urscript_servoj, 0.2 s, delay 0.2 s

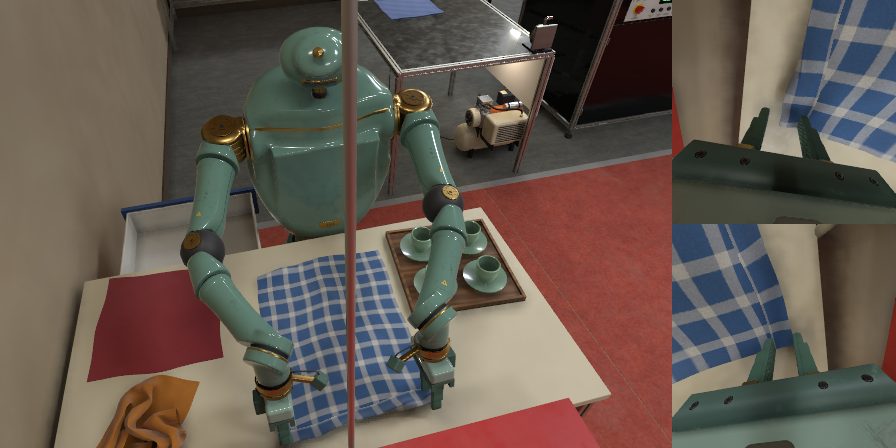R joints 87 20 -71 49 90 -91 -36, 717 -221 833, 26 0 -96, 96 0 26, 26. L joints 91 0 -80 32 93 -88 -30, 716 87 832, 25 0 -97, -97 -2 -25, 41. Torso joints 238. Base. Camera 1129 -194 1774, -71 15 -69, 24 97 -2
servoj([1.5142, 0.3502, -1.2406, 0.8512, 1.5747, -1.5922, -0.6208]) # right
rq_move(195) # right
servoj([1.5941, -0.0012, -1.3910, 0.5608, 1.6219, -1.5316, -0.5265]) # left
rq_move(161) # left
set_torso([0.238])
set_base([0.000, 0.000, 0.0000])

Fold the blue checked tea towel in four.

servoj([1.5026, 0.3782, -1.2443, 0.9135, 1.4340, -1.4383, -0.6253]) # right
rq_move(161) # right
servoj([1.5946, 0.0350, -1.4282, 0.6421, 1.4910, -1.3896, -0.4881]) # left
